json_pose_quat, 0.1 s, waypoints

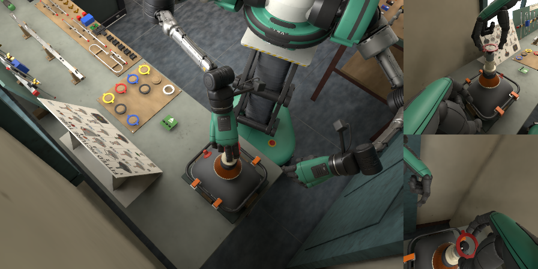R 556 12 317, -5 12 -99, 89 45 1, 47, tips 15 15 125, 24 77 126, 6 77 125, -10 40 64, -21 39 58. L 512 197 266, -30 -37 -88, -78 62 1, 21, tips 15 -21 125, 15 -72 125, 6 -43 74, -10 -40 66, -21 -39 60. Base. Camera 932 95 1152, -40 -19 -90, -42 91 0
{"right": {"position": [0.556, 0.012, 0.317], "rotation": [0.053, -0.521, -0.851, -0.036], "gripper": 0.047, "thumb": [0.015, 0.015, 0.125], "index": [0.024, 0.077, 0.126], "middle": [0.006, 0.077, 0.125], "ring": [-0.010, 0.040, 0.064], "little": [-0.021, 0.039, 0.058]}, "left": {"position": [0.512, 0.197, 0.266], "rotation": [0.224, 0.423, -0.872, 0.104], "gripper": 0.021, "thumb": [0.015, -0.021, 0.125], "index": [0.015, -0.072, 0.125], "middle": [0.006, -0.043, 0.074], "ring": [-0.010, -0.040, 0.066], "little": [-0.021, -0.039, 0.060]}, "base": [0.000, 0.000, 0.000]}

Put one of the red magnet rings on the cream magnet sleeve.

{"right": {"position": [0.556, 0.012, 0.307], "gripper": 0.033, "thumb": [0.015, 0.017, 0.125], "index": [0.024, 0.076, 0.126], "middle": [0.006, 0.076, 0.126], "ring": [-0.010, 0.040, 0.065], "little": [-0.021, 0.040, 0.058]}, "left": {"position": [0.512, 0.198, 0.265], "rotation": [0.222, 0.428, -0.870, 0.103], "gripper": 0.022, "thumb": [0.014, -0.021, 0.125], "index": [0.015, -0.072, 0.126], "middle": [0.007, -0.044, 0.073], "ring": [-0.010, -0.040, 0.065], "little": [-0.021, -0.039, 0.059]}}
